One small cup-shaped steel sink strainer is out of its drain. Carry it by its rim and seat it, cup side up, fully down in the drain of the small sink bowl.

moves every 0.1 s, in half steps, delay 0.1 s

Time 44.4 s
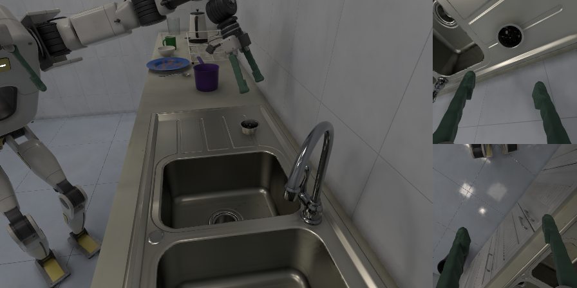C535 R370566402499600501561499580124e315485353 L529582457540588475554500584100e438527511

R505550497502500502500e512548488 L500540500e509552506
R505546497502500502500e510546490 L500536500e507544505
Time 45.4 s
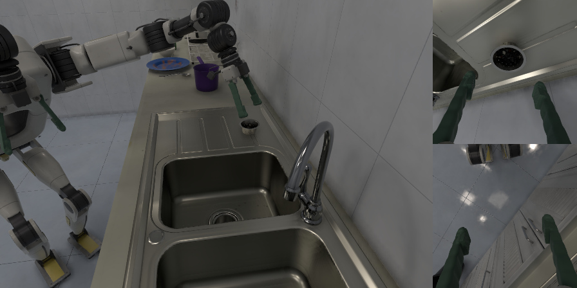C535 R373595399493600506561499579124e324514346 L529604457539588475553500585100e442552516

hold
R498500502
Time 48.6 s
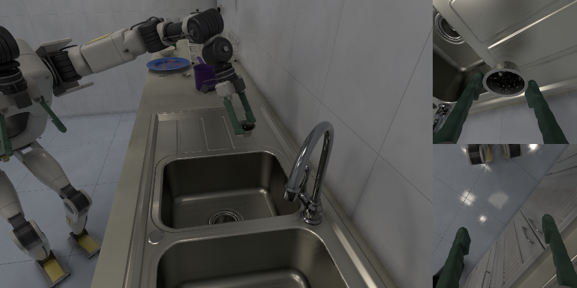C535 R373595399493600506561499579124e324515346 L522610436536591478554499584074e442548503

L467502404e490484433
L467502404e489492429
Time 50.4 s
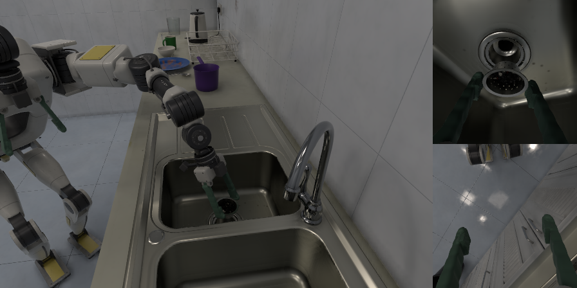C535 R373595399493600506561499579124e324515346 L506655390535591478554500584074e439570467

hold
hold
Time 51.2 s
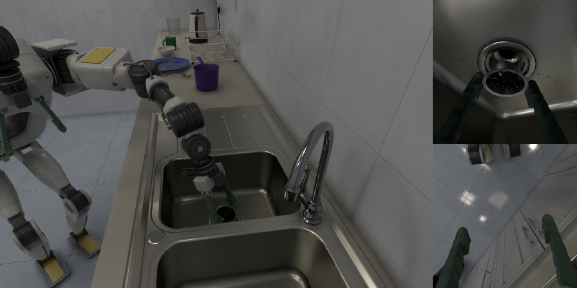C535 R373595399493600506561499579124e324515346 L505664388535591478554500584073e438575464

L500528500
L498518500
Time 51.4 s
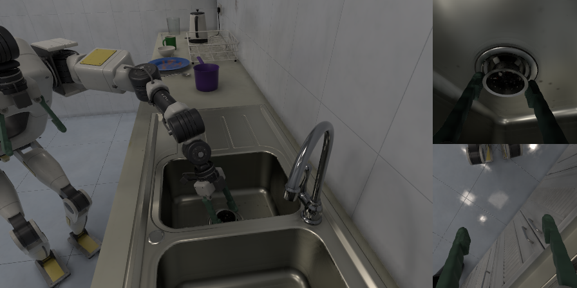C535 R373595399493600506561499579124e324515346 L505668388535591478553500585073e438578464

L500510500
L500506500500500500517
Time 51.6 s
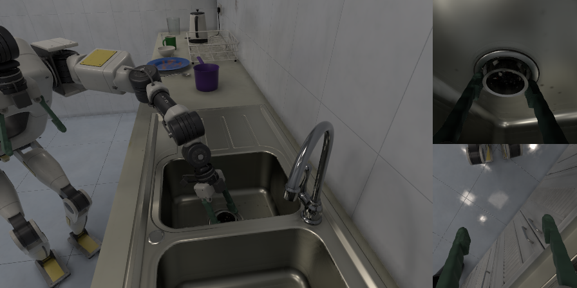C535 R373595399493600506561499579124e324515346 L505670388535591478553500584073e438579464

hold
hold
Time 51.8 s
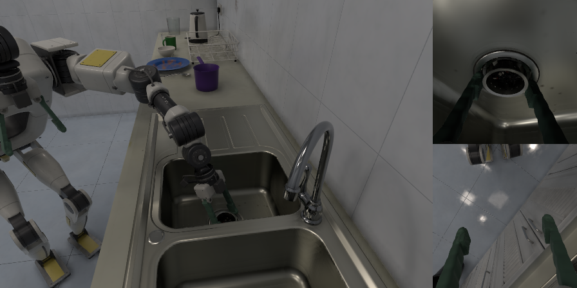C535 R373595399493600506561499579124e324515346 L505670388535591478553500584077e438580464

hold
hold
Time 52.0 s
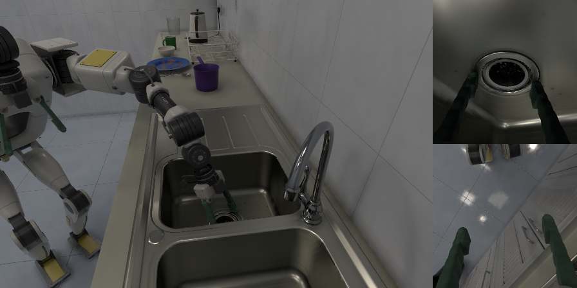C535 R373595399493600506561499579124e324515346 L505670388535591478553500584090e438580464

hold
hold
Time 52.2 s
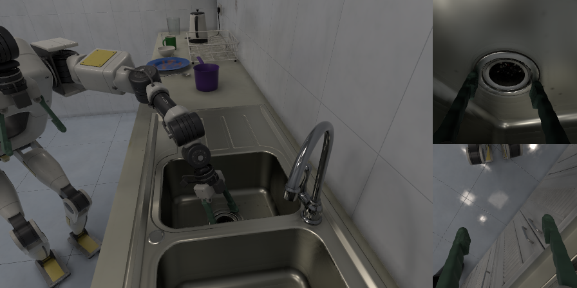C535 R373595399493600506561499579124e324515346 L505670388535591478553500584090e438580464

hold
L502490500
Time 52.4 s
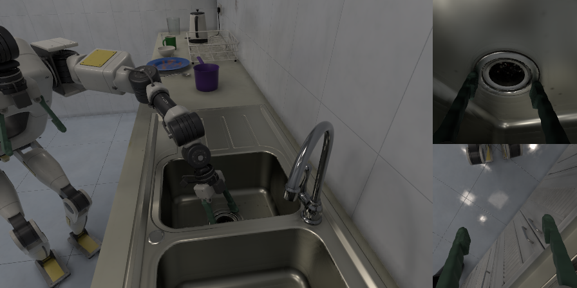C535 R373595399493600506561499579124e324515346 L505670388535591478553500584090e438580464

L500476500
L500454500
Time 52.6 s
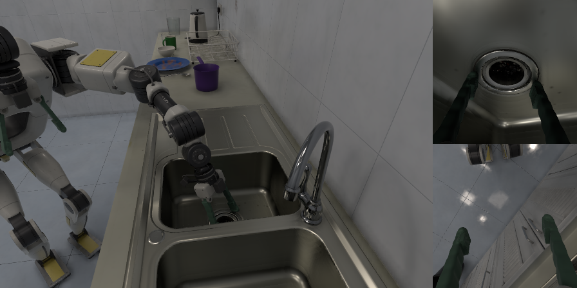C535 R373595399493600506561499579124e324515346 L505668388535591478553500585090e438580464

L500436500500500500503
L500418500e500446500
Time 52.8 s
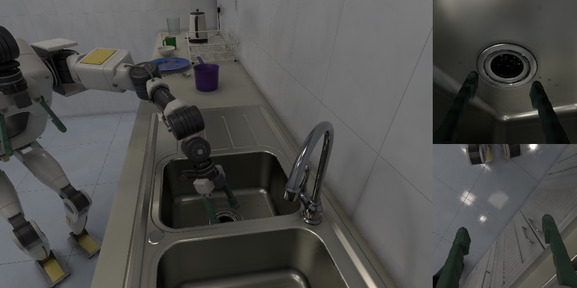C535 R373595399493600506561499579124e324515346 L505663388535591478554500584090e438577465

L498408500502500502505e494444497
L494404501e496446501
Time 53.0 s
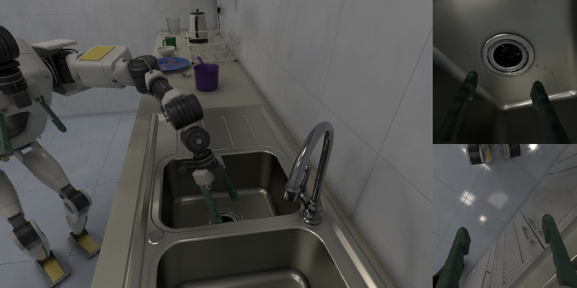C535 R373595399493600506561499579124e324515346 L505653388535591478554500584095e438571465

L489410506e496448511
L483408513500500500500e499442526
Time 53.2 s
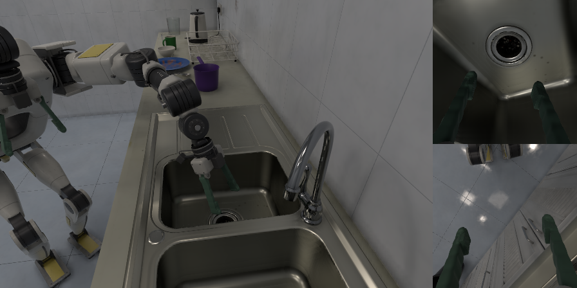C535 R373595399493600506561499579124e324515346 L504643389534591478554500584095e438566465

L474410518500500500504
L468426521
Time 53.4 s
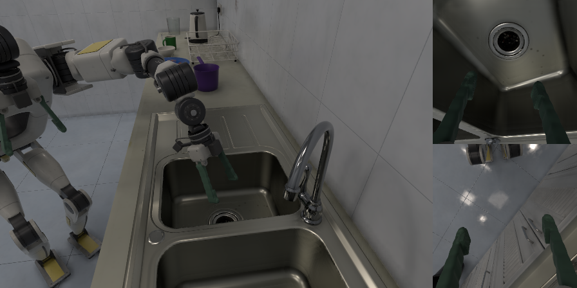C535 R373595399493600506561499579124e324515346 L502633390535591478553500584098e438559468

L468440519e501458531
L477458514e500462524
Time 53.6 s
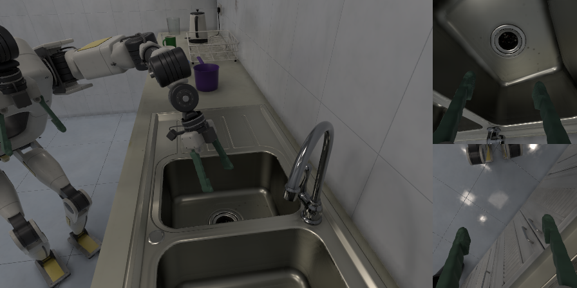C535 R373595399493600506561499579124e324515346 L498625392535591478554500584099e439554472

L486476512e497476514
L493488505e499488506
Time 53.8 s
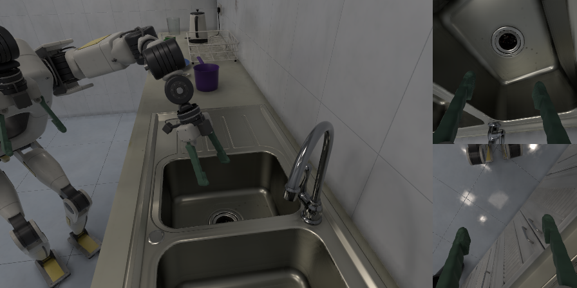C535 R373595399493600506561499579124e324515346 L496621394535591478554500584099e438550475

Le498494500
hold
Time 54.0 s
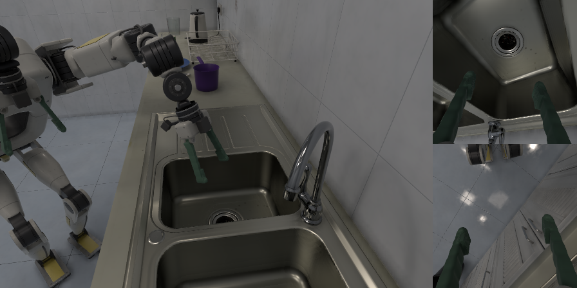C535 R373595399493600506561499579124e324515346 L496620394535591478553500584099e438548476

hold
hold
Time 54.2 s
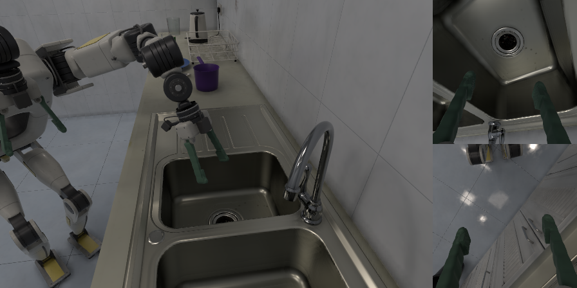C535 R373595399493600506561499579124e324515346 L496620394534591478554500584099e438548476

hold
L500502500
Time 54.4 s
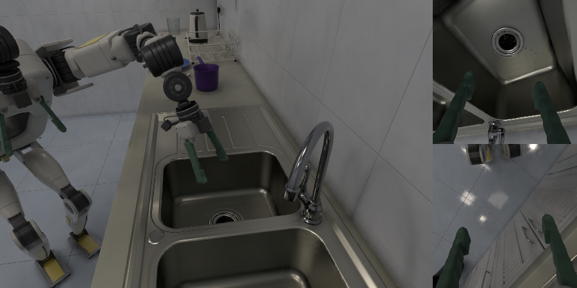C535 R373595399493600506561499579124e324515346 L496620394534591478554500584099e438548476

L500502500
hold
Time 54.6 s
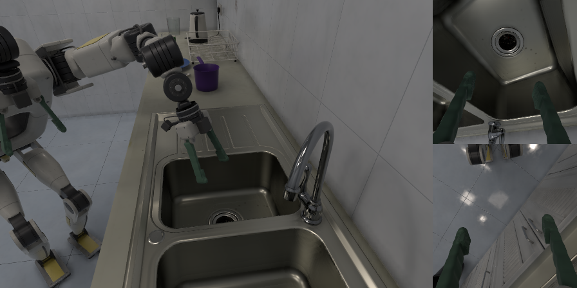C535 R373595399493600506561499579124e324515346 L496620394534591478554500584099e438548476

hold
hold
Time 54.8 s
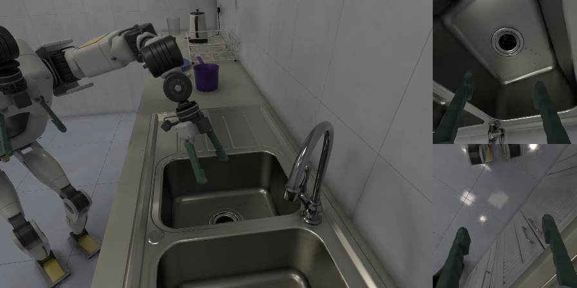C535 R373595399493600506561499579124e324515346 L496620394534591478554500584099e438548476

hold
hold
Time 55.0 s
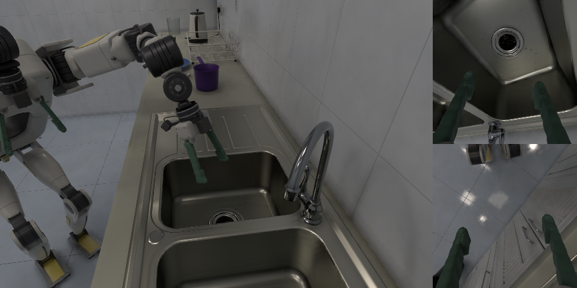C535 R373595399493600506561499579124e324515346 L496620394534591478554500584099e438548476

hold
hold
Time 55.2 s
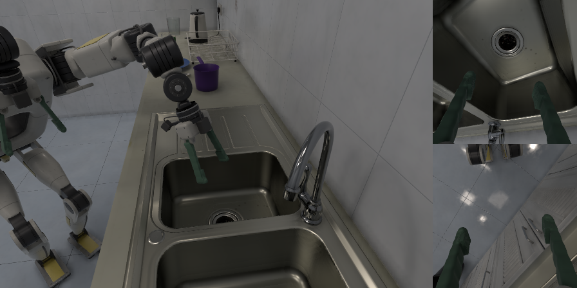C535 R373595399493600506561499579124e324515346 L496620394534591478554500584099e438548476

hold
hold
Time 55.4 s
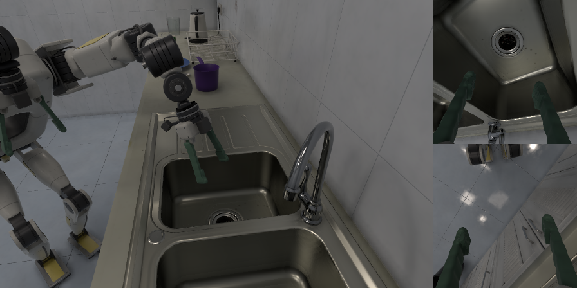C535 R373595399493600506561499579124e324515346 L496620394534591478554500584099e438548476

done
